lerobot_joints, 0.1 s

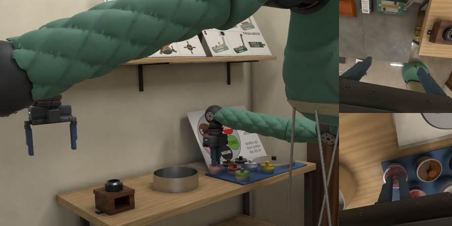R joints 34 15 -28 73 27 -97 13, 871 -202 881, 0 0 -100, 13 -99 0, 15. L joints 15 69 -21 110 69 -92 26, 630 563 1084, 0 0 -100, 0 -100 0, 110. Torso joints 930. Base. Camera -499 846 1295, 85 -51 -11, -52 -86 -4
{"right_j1.pos": 33.7, "right_j2.pos": 15.4, "right_j3.pos": -28.0, "right_j4.pos": 73.0, "right_j5.pos": 27.5, "right_j6.pos": -97.1, "right_j7.pos": 13.4, "right_grip.pos": 14, "left_j1.pos": 14.8, "left_j2.pos": 69.4, "left_j3.pos": -20.8, "left_j4.pos": 109.7, "left_j5.pos": 69.5, "left_j6.pos": -91.9, "left_j7.pos": 25.6, "left_grip.pos": 100, "t1.pos": 930.4, "forward.pos": 0.0, "left.pos": 0.0, "turn_left.pos": 0.0}

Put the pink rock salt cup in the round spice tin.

{"right_j1.pos": 33.9, "right_j2.pos": 15.4, "right_j3.pos": -27.9, "right_j4.pos": 73.3, "right_j5.pos": 27.6, "right_j6.pos": -97.5, "right_j7.pos": 13.5, "right_grip.pos": 0, "left_j1.pos": 14.8, "left_j2.pos": 69.4, "left_j3.pos": -20.8, "left_j4.pos": 109.7, "left_j5.pos": 69.5, "left_j6.pos": -91.9, "left_j7.pos": 25.6, "left_grip.pos": 100, "t1.pos": 930.5, "forward.pos": 0.0, "left.pos": 0.1, "turn_left.pos": 0.0}
